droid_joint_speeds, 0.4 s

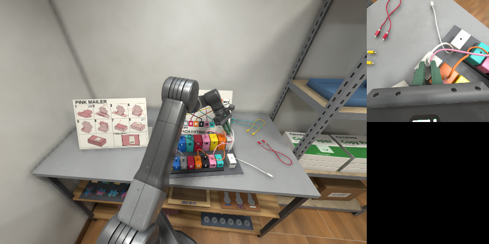R joints 60 60 54 -35 81 121, 221 -634 120, -58 -11 -81, -18 98 -1, 11. Torso joints 428. Base. Head -38 39. Camera -101 -55 681, 62 -48 -62, -61 -79 0

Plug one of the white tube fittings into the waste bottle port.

[0.00, 0.03, 0.01, 0.00, -0.03, 0.02, 1.00, -0.001, 0.000, 0.000, 0.000, 0.00, 0.00]
